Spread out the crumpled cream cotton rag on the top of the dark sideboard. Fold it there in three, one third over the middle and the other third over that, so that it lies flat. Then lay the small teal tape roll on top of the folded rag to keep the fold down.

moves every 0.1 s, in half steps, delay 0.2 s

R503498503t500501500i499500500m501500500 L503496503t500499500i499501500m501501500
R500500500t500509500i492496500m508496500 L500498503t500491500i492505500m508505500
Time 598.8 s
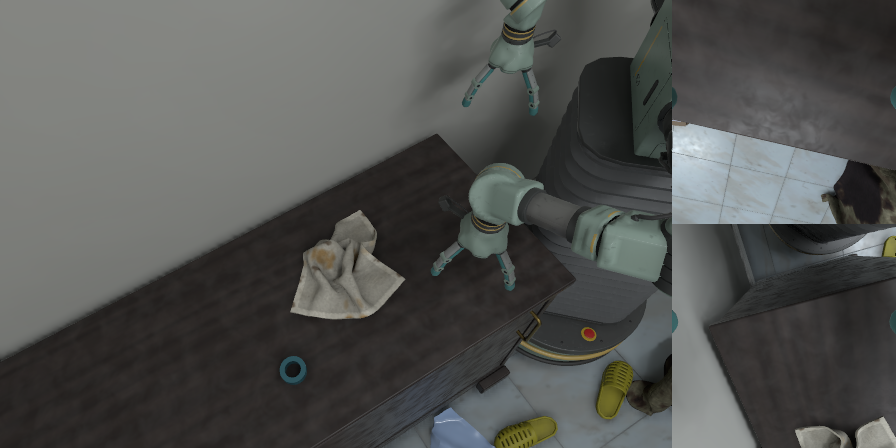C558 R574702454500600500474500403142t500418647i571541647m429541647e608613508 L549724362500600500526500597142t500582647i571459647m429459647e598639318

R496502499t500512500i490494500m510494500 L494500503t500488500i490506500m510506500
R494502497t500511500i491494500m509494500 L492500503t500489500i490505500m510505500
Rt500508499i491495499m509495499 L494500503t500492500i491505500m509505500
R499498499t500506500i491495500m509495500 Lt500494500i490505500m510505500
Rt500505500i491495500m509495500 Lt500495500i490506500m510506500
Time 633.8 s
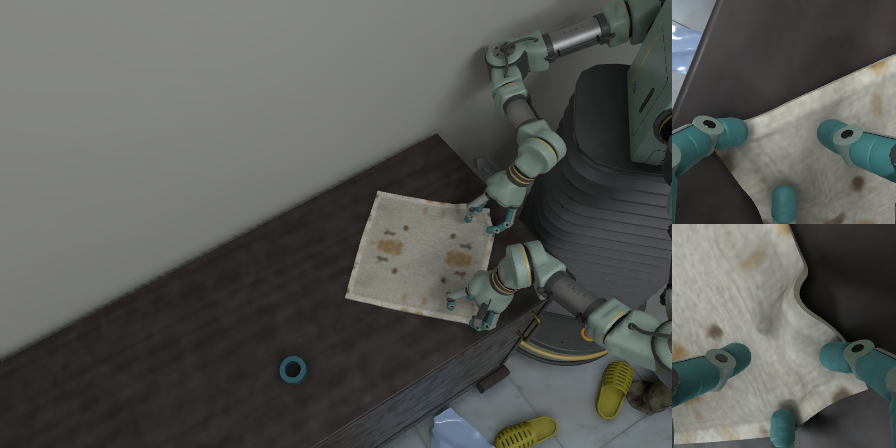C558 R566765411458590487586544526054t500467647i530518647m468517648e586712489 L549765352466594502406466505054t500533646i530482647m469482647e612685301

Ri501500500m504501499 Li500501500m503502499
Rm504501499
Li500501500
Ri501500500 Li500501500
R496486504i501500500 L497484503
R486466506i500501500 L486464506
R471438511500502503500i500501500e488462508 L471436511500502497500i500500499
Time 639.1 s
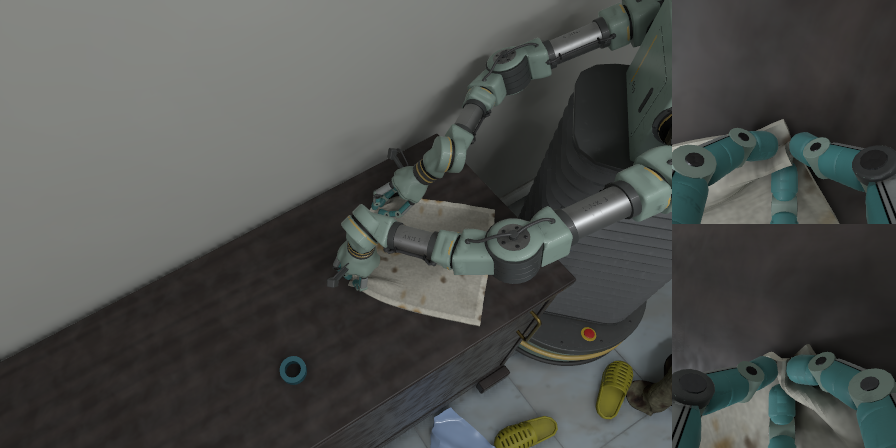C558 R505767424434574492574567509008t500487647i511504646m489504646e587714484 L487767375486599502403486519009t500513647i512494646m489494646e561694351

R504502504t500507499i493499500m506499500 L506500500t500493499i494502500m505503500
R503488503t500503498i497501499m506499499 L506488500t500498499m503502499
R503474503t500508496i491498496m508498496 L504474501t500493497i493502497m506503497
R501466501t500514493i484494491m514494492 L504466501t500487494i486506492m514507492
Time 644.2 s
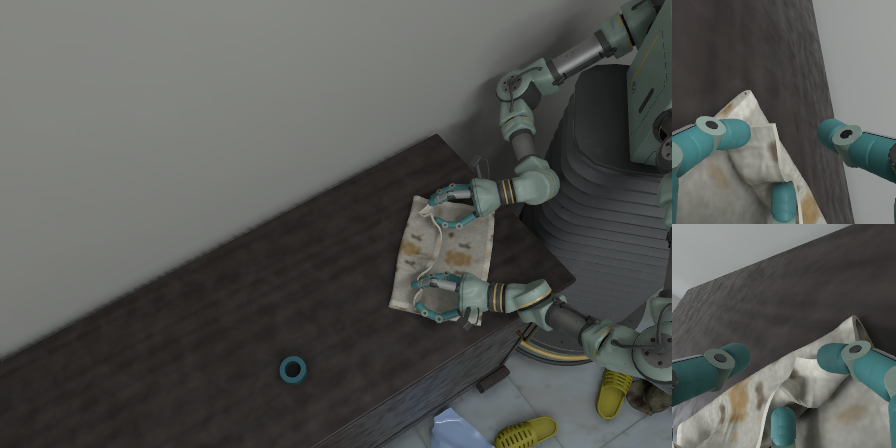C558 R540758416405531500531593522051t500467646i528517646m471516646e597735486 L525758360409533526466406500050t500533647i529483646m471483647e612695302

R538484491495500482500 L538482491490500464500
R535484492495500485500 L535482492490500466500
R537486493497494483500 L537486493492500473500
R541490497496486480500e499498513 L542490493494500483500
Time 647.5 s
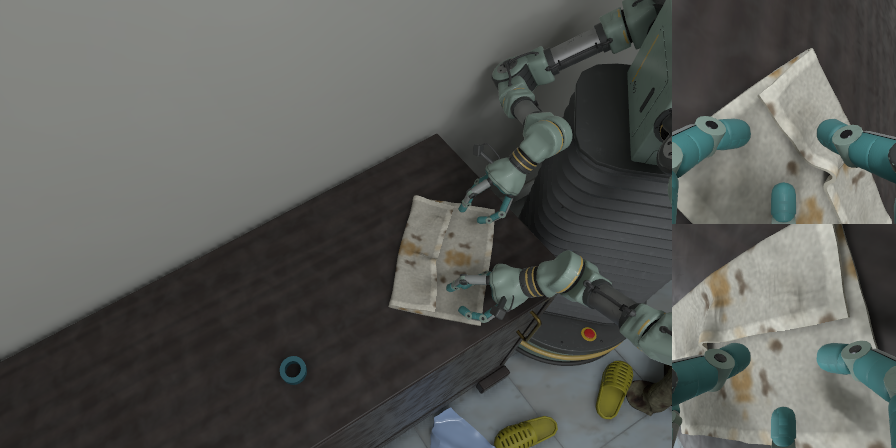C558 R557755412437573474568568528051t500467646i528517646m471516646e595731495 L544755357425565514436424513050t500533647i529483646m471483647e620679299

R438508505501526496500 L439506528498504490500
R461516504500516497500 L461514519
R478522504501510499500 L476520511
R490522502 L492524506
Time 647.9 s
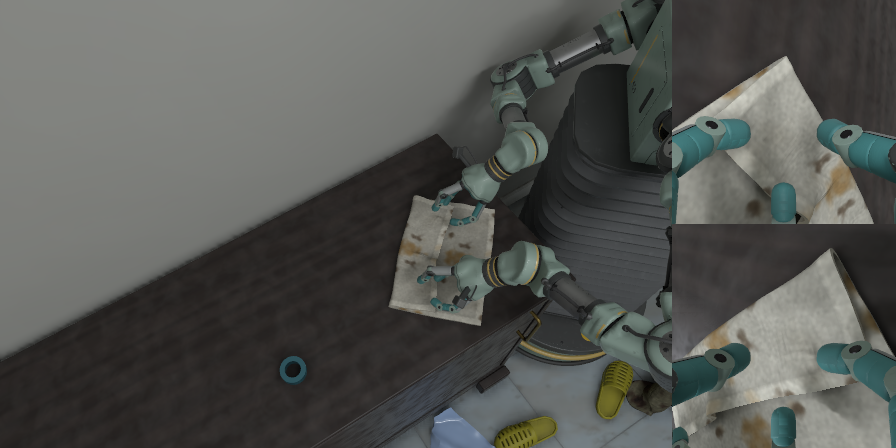C558 R543757413436576487574565515051t500467646i528517646m471516646e593728488 L530757363431571515431429516050t500533647i529483646m471483647e611690302

R499520501 L499522504
R503516500 L501518501
R504514501 L501514501500500500500
R501514501 L501514501
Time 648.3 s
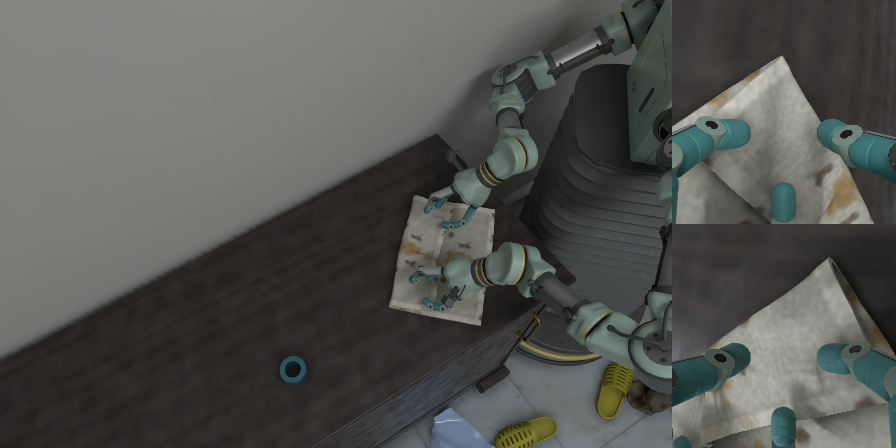C558 R540761413436577490576564513051t500467646i528517646m471516646e593728487 L527760364432572516430430516050t500533647i529483646m471483647e608694303

R503512503 L503512500
R503508506 L501508499
R505504510 L500502494
R505500513m501500500 L498500490
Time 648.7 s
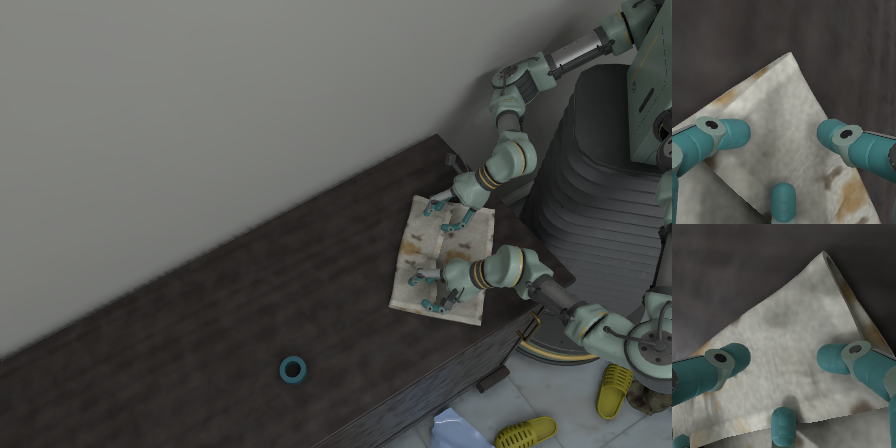C558 R540763413436577490575564513051t500467646i528517646m471516646e594729487 L527763364432572516430430516050t500533647i529483646m471483647e608695304

R503498514i501500500m501501500e505508507 L498498487
R503498514 L498498487i500500501
R503498514 L497496489
R505498515 L497498489
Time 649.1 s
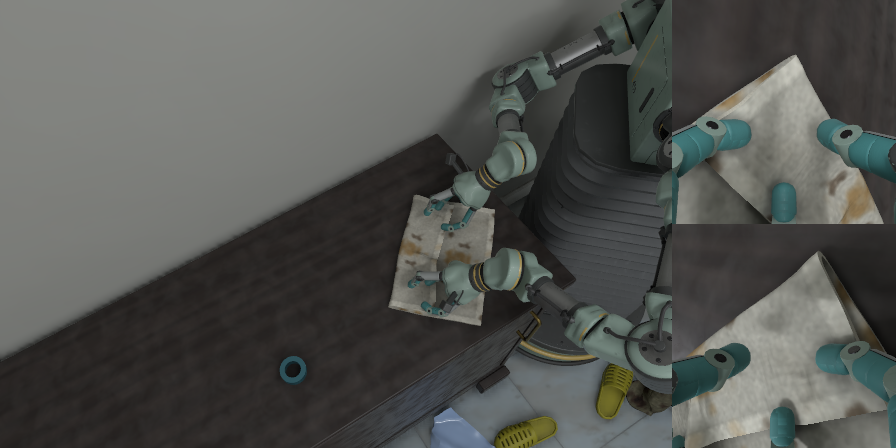C558 R540764415436576490575564513050t500467646i528516646m471516646e594730488 L526764363432572516430430516050t500533647i528484646m471483646e608695304

R503498514m502501500 L497496489
R503498511 Li502499500
Ri502501501
Rm502502500
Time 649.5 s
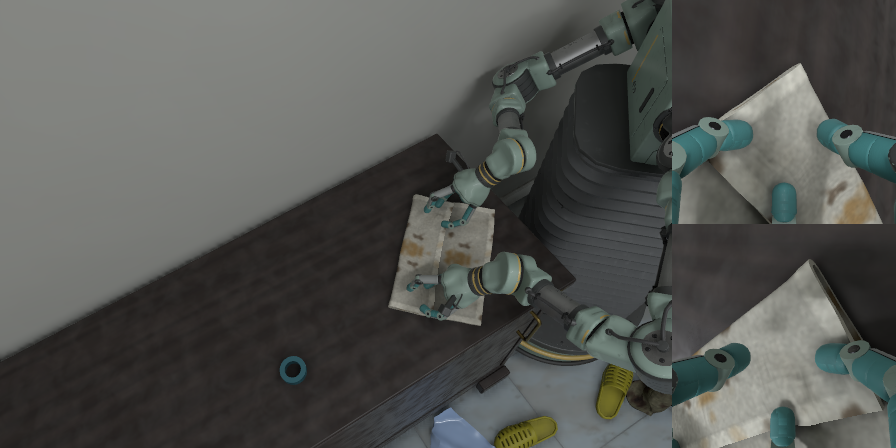C558 R541764417436576490575564513050t500467646i528516646m471516646e595731490 L526764361432572516430430516049t500533647i527484647m471483646e609694303

Ri502502501
Li502499501
Li502499501
R503492503 L501492501
R503484503 L501484501
R503468503 L503468500i502499500
R504452501 L506452500
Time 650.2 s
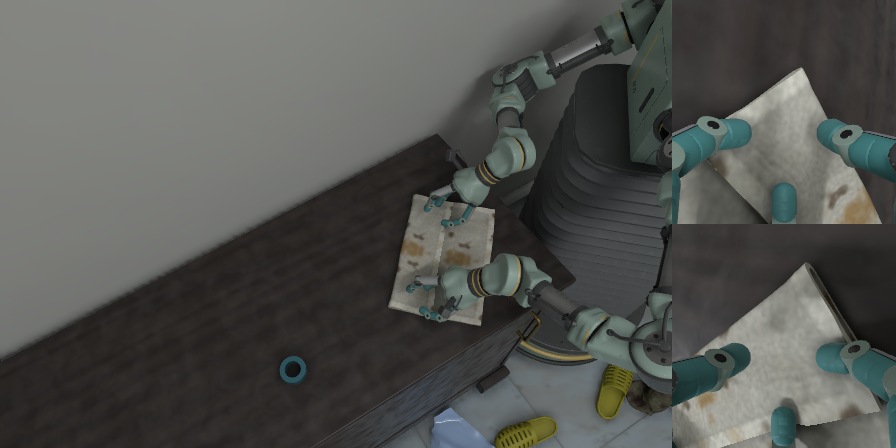C558 R541764417436576490575564512050t500467646i528516647m471516647e595731491 L525764360432572516430430516050t500533647i529484647m471483646e609694303

R518444498499494501500i500500499m500499500 L521446498500498503500i500500499
R541450494497484503500m499499500 L545452493500496506500i499501500
R566466490497472506500 L576468486502494510500
R590482488497462506500 L601484479502494513500
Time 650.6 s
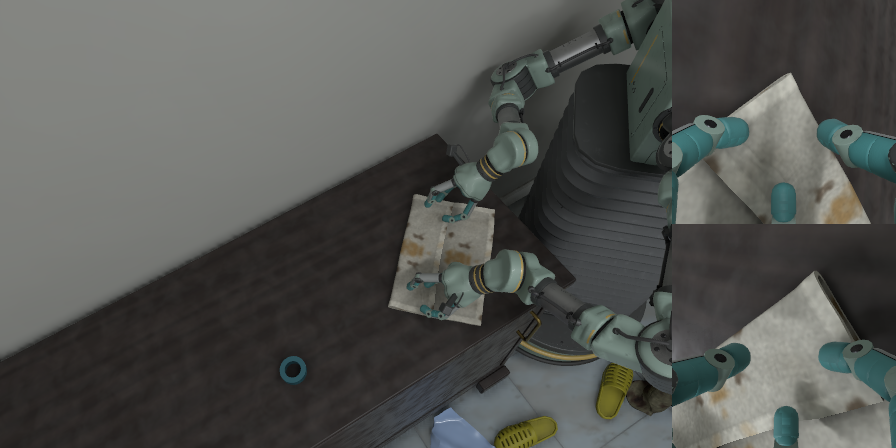C558 R541758418436576490575564513051t500467646i530517647m472518646e594729491 L526758360432572515430430516051t500533647i530483647m471483646e610690302

R600496486499458507500 L614494477503494514500i499500500
R600500486497458506500 L612500476503494514500
R584502488497464506500 L597500481503494514500e544462491
R568502492497470506500 L576500486503494511500e531472493
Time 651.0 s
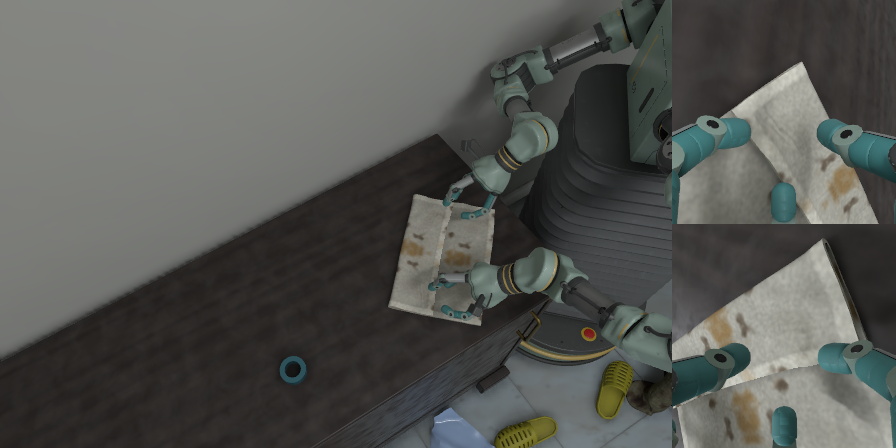C558 R553754415437574478570567525051t500467646i529517646m472517647e594730496 L539754357427567514434426513050t500533647i529484647m471483646e618681299

R546502494497480503500 L553498492503496508500e521488498
R527500498499488501500
hold
hold
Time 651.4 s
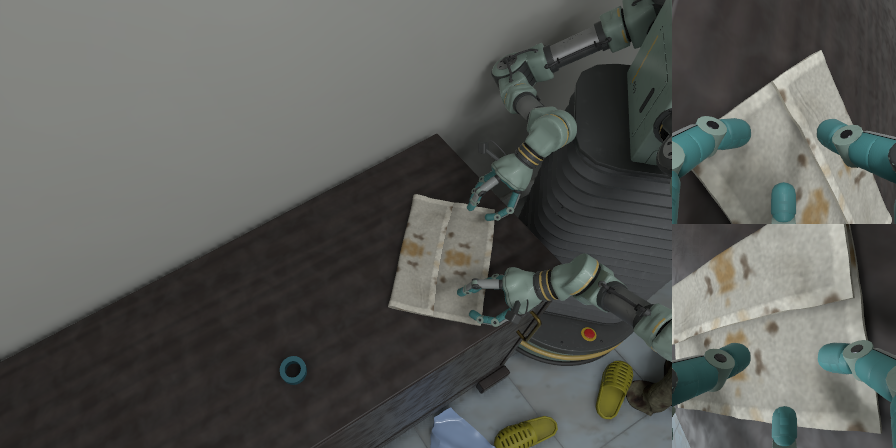C558 R565755413440572466562570536051t500467646i529517646m472517647e596733500 L552755353422562512439421510050t500533647i529483647m471483646e624675298

hold
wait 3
R500498500
hold
hold
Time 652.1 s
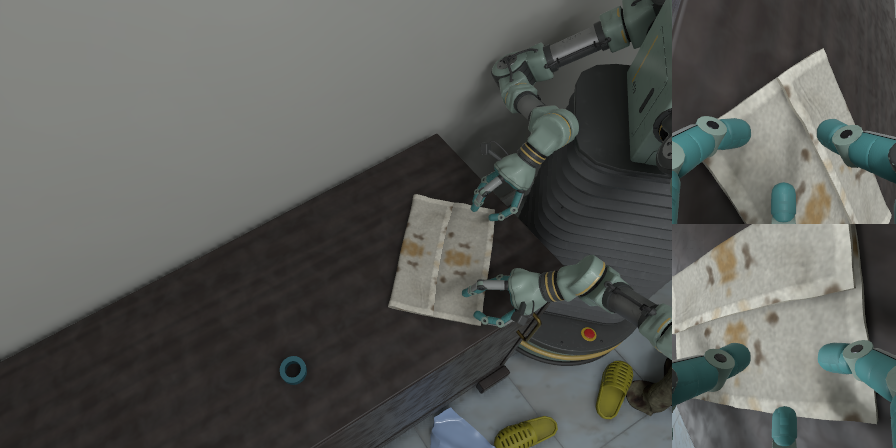C558 R566755413440572464561570537051t500467646i529517646m472517647e596733501 L554755353422561512439421509050t500533647i529483647m471483646e625674298

hold
hold
Re511514494
Re525534488
Re539552481
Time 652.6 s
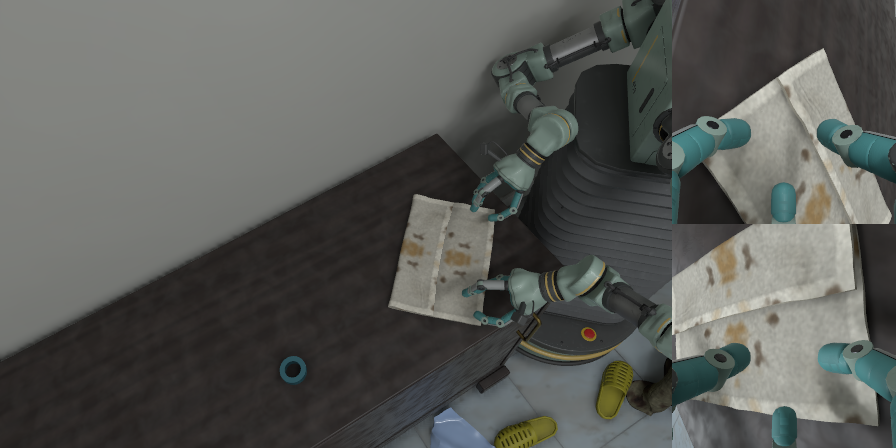C558 R566755412440572464561570537051t500467646i529517646m472517647e596733501 L554755353422561512439421509050t500533647i529483647m471483646e625674298

Re546560474
Re540550477
hold
hold
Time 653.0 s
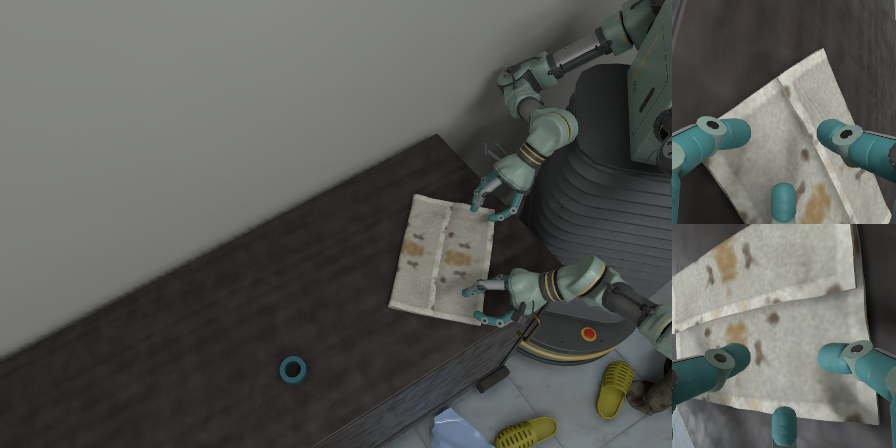C558 R566755412441572464562569537051t500467646i529517646m472517647e601739499 L554755353422561512439421509050t500533647i529483647m471483646e625674298

hold
hold
R503514503 L501516501
R502532504 L501534501
R502544504 L501546501
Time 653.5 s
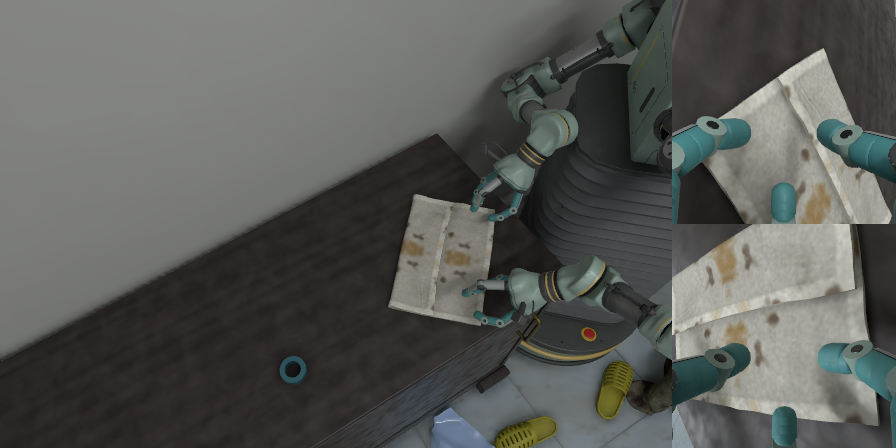C558 R566755412440572464562570537051t500467646i529517646m472517647e604743497 L554755353422561512439421509050t500533647i529483647m471483646e625674298

R500544503 L501546501
R501538501 L501540501
R503534503t500503500i497498500m503498500 L503534503t500496500i496503500m503502500
R504524501t500504500m504497500 L504524504t500497499i496502499m503502499
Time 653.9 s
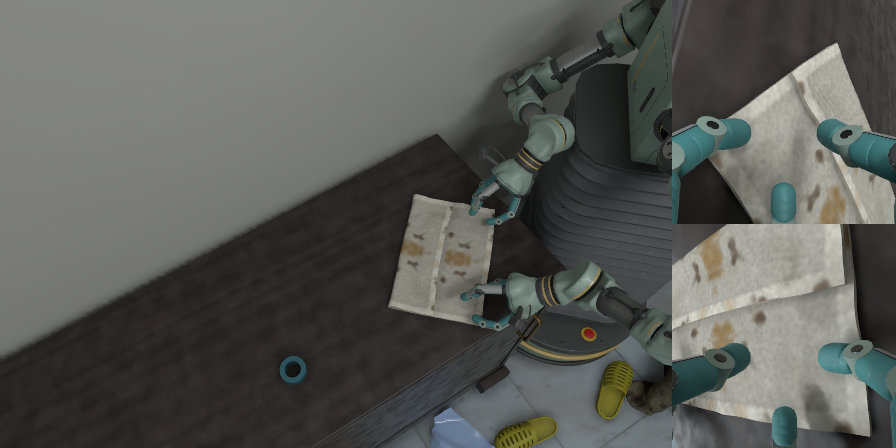C558 R565761413440572464562570537051t500467646i529517646m472517647e606745499 L553761353422561512439421509050t500533647i529483647m471483646e622678298

R503514500t500504500i497498500 L507512507t500493498i491505497m508505498
R503506497t500504500i496499500m504498500 L509506508t500495500i495501500m504502500
R501506496t500504501i496500501m504499501 L507504510t500497501i497500501m503500501
R503504494t500504501i496500501m504500501 L506504511t500498501i498500501m502500501
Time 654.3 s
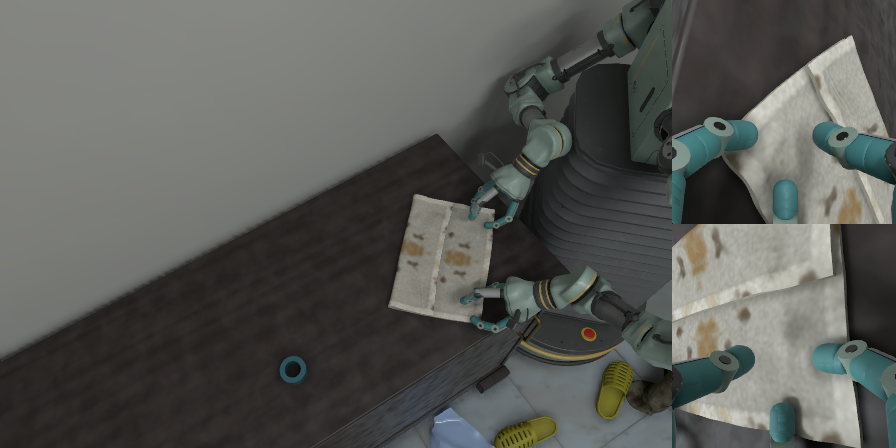C558 R566765413440572464561570537043t500470646i527514646m474513646e608746500 L554765354422561512440421509041t500529646i524487646m475487645e620682299

R503504494t500505500i493499501m504500500 L506504511t500496500i497500501m503500501
R504504496t500506500i496500501m505499501 L508504512t500495500i496500501m503500501
R504506496t500506499i495500500m505500500 L508504512t500495500i496500501m503500501
Rt500505500i495500501m504500501 L508504512t500496500i495500500m503500501
